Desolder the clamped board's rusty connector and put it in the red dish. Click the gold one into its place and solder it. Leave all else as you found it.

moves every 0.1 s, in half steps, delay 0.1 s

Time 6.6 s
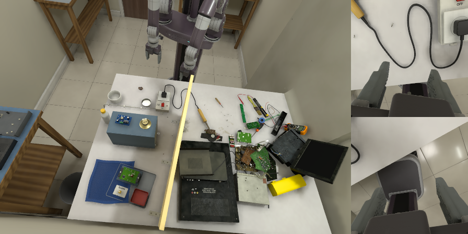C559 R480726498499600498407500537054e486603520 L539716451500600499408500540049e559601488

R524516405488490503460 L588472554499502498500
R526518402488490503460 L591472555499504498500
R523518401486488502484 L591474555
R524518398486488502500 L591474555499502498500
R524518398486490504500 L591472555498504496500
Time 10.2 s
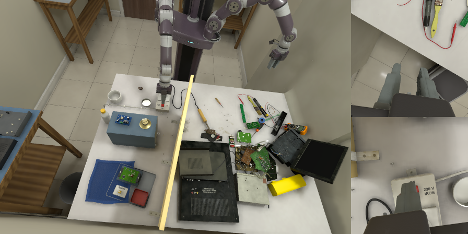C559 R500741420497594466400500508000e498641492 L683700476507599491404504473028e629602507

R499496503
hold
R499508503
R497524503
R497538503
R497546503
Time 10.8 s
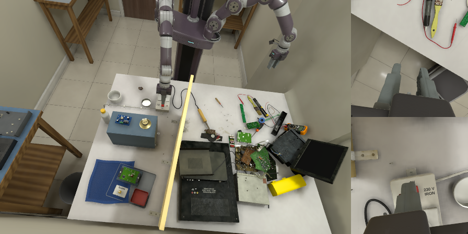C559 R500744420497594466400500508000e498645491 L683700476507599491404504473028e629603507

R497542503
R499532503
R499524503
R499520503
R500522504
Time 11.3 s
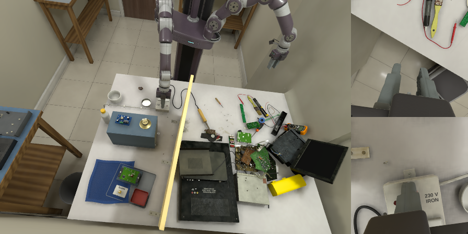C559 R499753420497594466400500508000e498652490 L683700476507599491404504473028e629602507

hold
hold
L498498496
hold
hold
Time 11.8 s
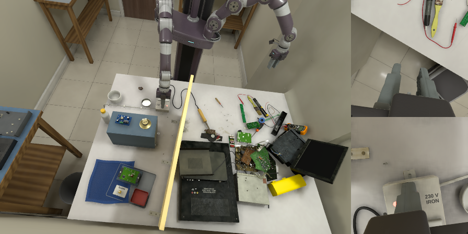C559 R499753420497594465400500508000e498652490 L683700476507599490404504473028e629603507

R500498504
R502474506500500500540
R519444503498496501540
R541432504497492499537
R568462506497486499500
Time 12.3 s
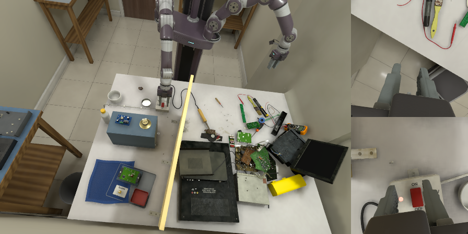C559 R504744420498593465400500505055e501643492 L683700475507599491404504473028e629603507

R590498503496480500500
R600518501493478499500
R602520500493478499500
R602518500493478499500
R603516497492478497500
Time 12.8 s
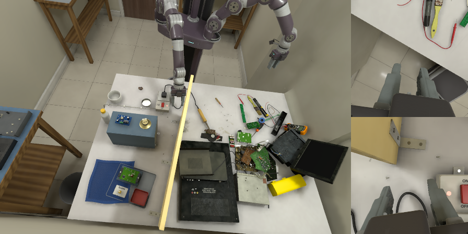C559 R530748420506592460401500486055e514648493 L683700475507599491404504473028e629603507

R602514493492478497500
R601514492493476499500
R598512491495476498500
R591510489494480496500
R571508493495484498500
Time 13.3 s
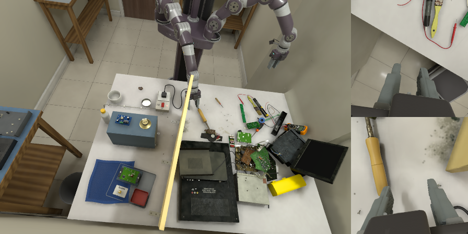C559 R557752418515589458406500466055e525661495 L683700475507599491404504473028e629602507

R546504496495488498500
R523500499
hold
R500496500
hold
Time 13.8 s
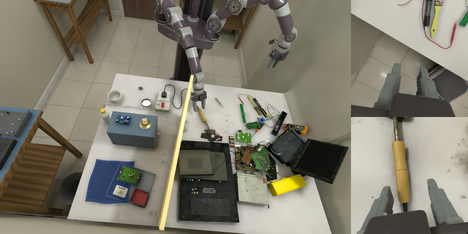C559 R564753417518588457408500461055e528666496 L683700476507599491404504473028e628602507

hold
R504502500494502496495
R509508496485504491500
R512514493478506485500
R514518492475508482500
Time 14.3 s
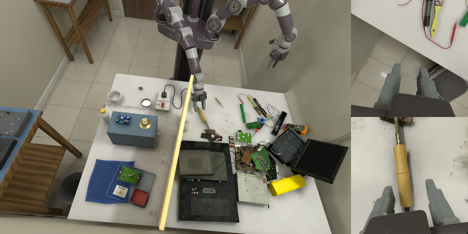C559 R566755416522583448407502463050e528667497 L683700476507599491404504473028e629602507

R512520493478508485500
R512520497484504487500
R507524501
R503526503497500497500
R502516504
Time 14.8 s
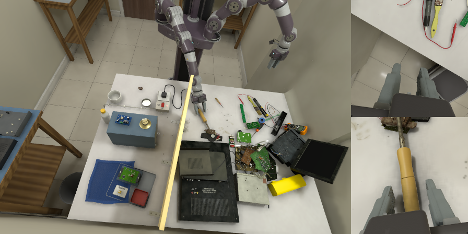C559 R568762415527574438406507466050e528677501 L683700476507599491404504473028e629602507

R501504502
R499500503
R499498503500500500460
R499498503500500500460
R499498503500500500460
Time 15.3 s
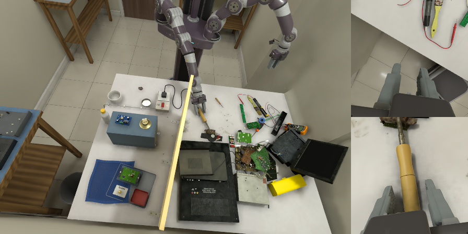C559 R569762415527574438406506466023e528678501 L683700475507599491404504473028e629602507

R498498501500500500477
hold
hold
Re497512508 Le504504498
Re496522511
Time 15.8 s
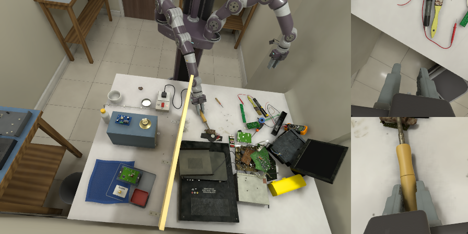C559 R569762414527574438406506466022e527679501 L683700476507599491404504473028e629603507

R497492503e494514511 Le504502498
R492472501
R483454501502500499500
R469452504508500499500
R456458508513500499500
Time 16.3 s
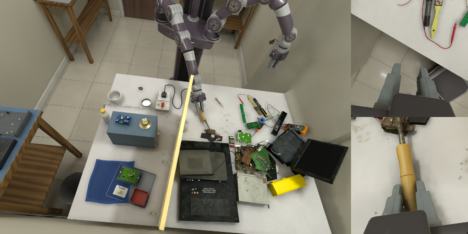C559 R565755415527575440406508467022e526670500 L683700475507599491404504473028e629602507

R437460516519498498500
R420460526527498497500
R432444535527498497500
R465426541522498499500
R505416541512498503500
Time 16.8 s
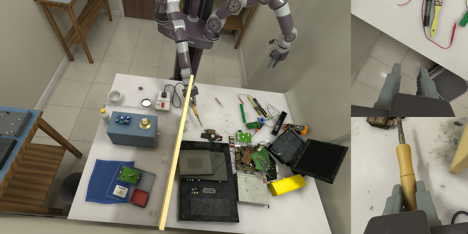C559 R550742421530585456407516468022e516653501 L683699475507599491404504473028e629602507

R538414538502498504500
R555416537495498504500
R559416536493498505500
R560414533493498503500
R560416533493498503500
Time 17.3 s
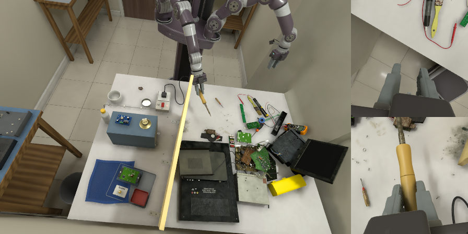C559 R563720431527584454407511466022e522632510 L683700476507599491404504473028e629602507

R560416533493498503500
R560414533493500503500
R559414536493500503500
R558416534493498503500
R560416533493498503500
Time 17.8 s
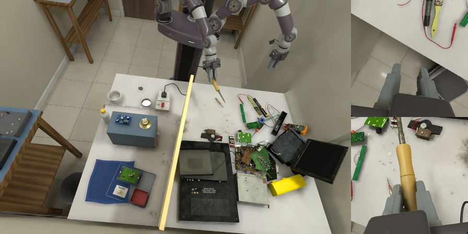C559 R579698440525582448407506464022e528619520 L683700476507599491404504473028e629602507

R559416531494498502500
R557418532494498502500
R553424532493500503500
R543434525493500503500
R532452519
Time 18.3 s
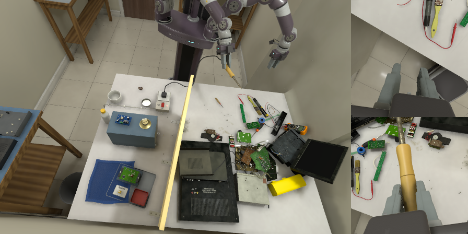C559 R594677448523579443407500463022e534613528 L683700476507599491404504473028e629602507

R518472512498498501500
hold
R498498501500500500500
hold
hold
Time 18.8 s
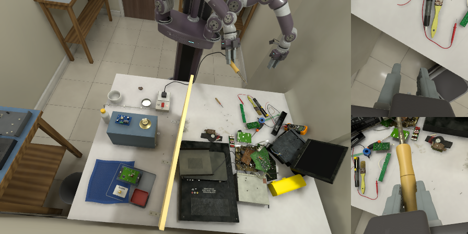C559 R597674449523579443407500463022e535613529 L683700476507599491404504473028e629602507

hold
hold
hold
R496498502
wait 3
B500498500
B501494501
B502489503
B503483504
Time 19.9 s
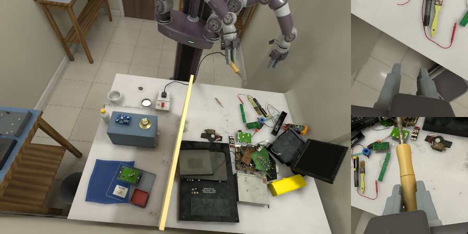C559 R596674449523579443407499463022e532613530 L682700476506599491404504473028e626602508

B505477505
B506472507
B506467508
B507462509
R497498503 B508457510
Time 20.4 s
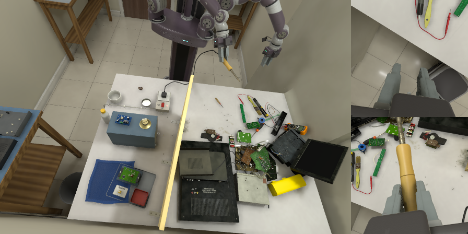C559 R584674454524579443408500460022e517613533 L670700483507599491404504471028e612602514

B509452511
B510448512
B511445513
B512442513
B513437514
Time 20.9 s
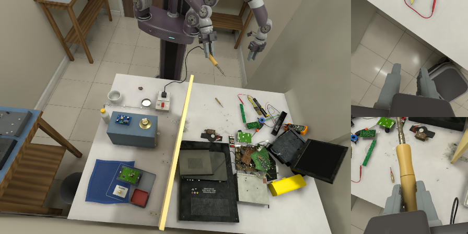C559 R561674461527579444410500456022e490613538 L645699494507599491406504466028e585602523

B513435515
B513432516
B514430516
B514430516
B515429517
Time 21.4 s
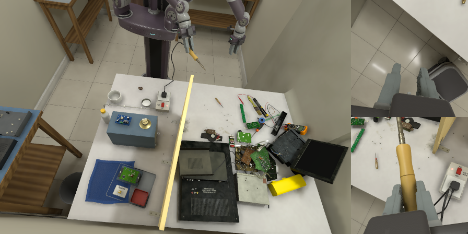C559 R530674470530579446413500451022e455613542 L613699508508599491408504461028e551602533

B515428517
B515427517
B514427517
B514427517
B514429516
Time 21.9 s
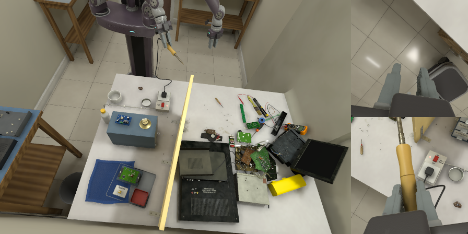C559 R497674477533579448416500446022e417613544 L577700520508599492411504455028e513602541

B514431516
B514434516
B513436515
B512438514
B511442513
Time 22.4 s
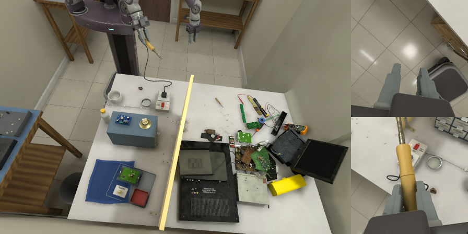C559 R466674481536579450419500441022e382613543 L543700529509599493414504450028e479603546

B511445513
B510449512
B509454511
B509458510
B508462509
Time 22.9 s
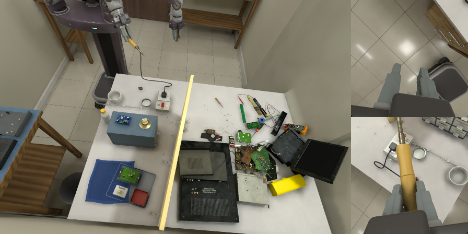C559 R441674483539579452422500437022e357613541 L516699534509599493416504446028e453603549

B506468507
B505474506
B504479505
B503484504
B502489502
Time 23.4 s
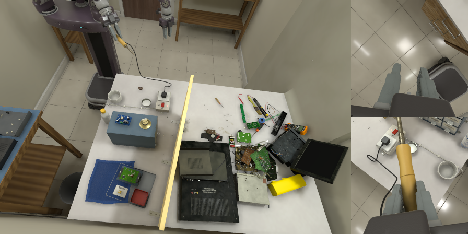C559 R428674484540579453424500435022e344613540 L502700537509599493417504444028e440603549

hold
B503499500
B510502500
B519504501
B527505501
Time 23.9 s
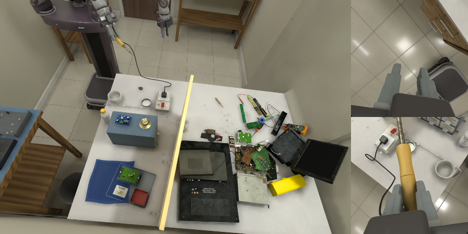C559 R427674482540579453424499435022e343613536 L501700535509599493417503444028e439603545

B535506500
B542507500
B549508500
L497498499500498500500 B555509500
B560510500
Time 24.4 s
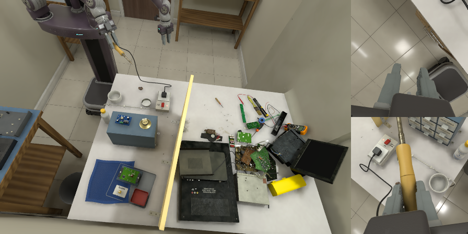C559 R429674459540579453424500435022e345613512 L502699513509599493418504443028e441602521

B563511500
B567511500
B568511501
B569512501
B570512500
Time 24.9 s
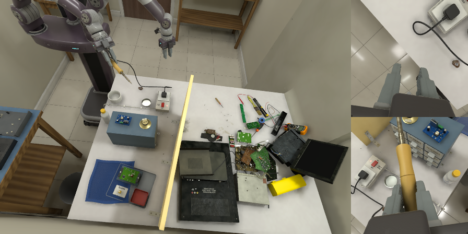C559 R432674423540579453424500435022e348613475 L505700477509599493418504443028e444602485

B569511500
B565511500
B562511500
B557510500
B552509501
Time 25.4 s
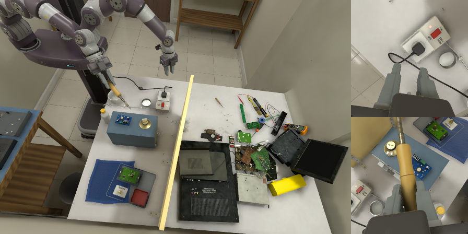C559 R436674387540579453424500435022e351613440 L509700440509599493418504443028e447602450

B546508500
B540506500
B533505500
B524504500
B515503500
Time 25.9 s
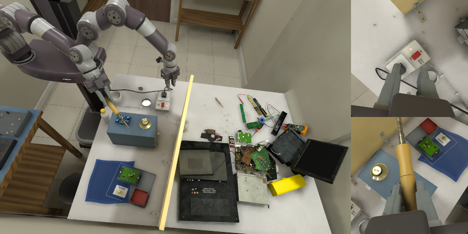C559 R438675364540579453424500435022e353613420 L511700418509599494418504443028e449602429

B507501500
hold
hold
L498498501
hold
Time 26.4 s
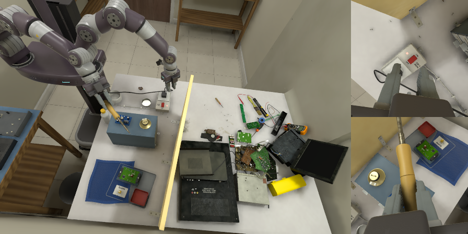C559 R438674362540579453424500435022e353613418 L511699416509599493418504443028e449602428

hold
hold
hold
hold
R496504502e504510498 L498504501e504510500
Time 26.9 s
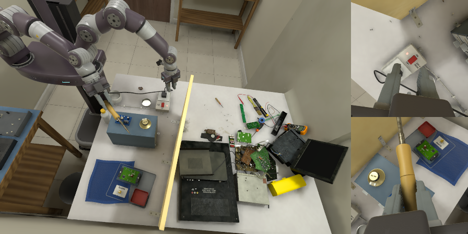C559 R438674362540579453424500435022e353613418 L511700416509599493418504443028e449602428

R498518501e504524498 L498518501e504524498
R498534501e504538498 L497534499e504538498
R498546501e504544498 L497546499e506546499
R497548499e504546498 L498548501e506548499
R496544500e504544498 L498544501e504546500
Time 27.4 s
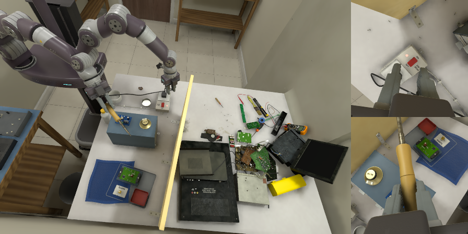C559 R438683362540579453424500435022e354622418 L511708415509599493418504443028e450612428

R496540502e502544499 L498540501e504544500
R498536501e502542499 L496536502e502542499
R498536501e502542499 L496536502e502544499
R496534502e502542499 L498534501e500542500
R496526502e500540500 L498526501e498540501
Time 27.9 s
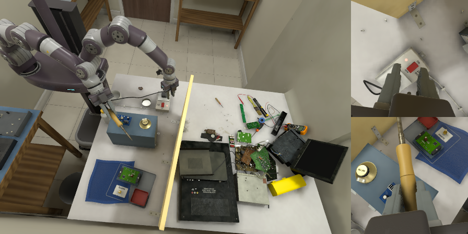C559 R438694362540579453424500435022e353633418 L511720416509599493418504443028e450623428

R498512501 L497512499
hold
hold
hold
hold
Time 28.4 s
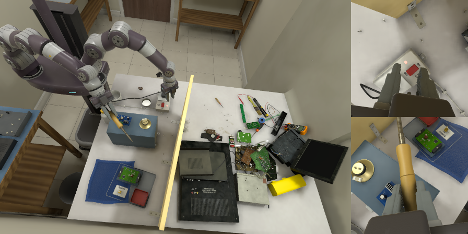C559 R438697362540579453424500435022e353636418 L511722415509599493418504443028e449625428

hold
R489508485506498498500 L495496478499498498500
R481522467511498495500 L490492452499494498500
R471534447518498492500 L484488426497492499500
R466542436522496491500 L480486408497490497500
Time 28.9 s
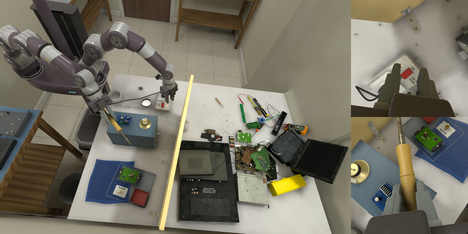C559 R435702356543581460425507434022e352637413 L510721406510599493420504440028e448625423

R465550432524498490500 L479484400497490497500
R464556435525502492500 L478484398495490498500
R464564441525504493500 L478484398495488498500
R467568449526506495500 L479484400495488498500
R477574462528508495500 L479484400495490498500
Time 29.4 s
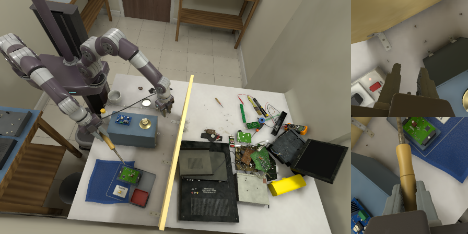C559 R426718339547586480425528441022e350648396 L505717378514599491427504431028e444624411

R488580477527506493500 L479484400494490496500
R501578491524502490500 L479484400494488496500
R511572504519498490500 L476484399495488498500
R510558509515498489500 L469492402495488498500
R508540509509498492500 L464500405495486498500
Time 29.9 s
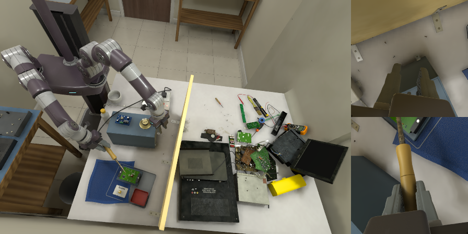C559 R427738336554584497426546450022e352667386 L499714351517598489435503424028e440628398

R503520507505498496500 L455506410495484498500
L448512414495484498500
L440522421497484497500
L434530426497482497500
L430536434497480497500
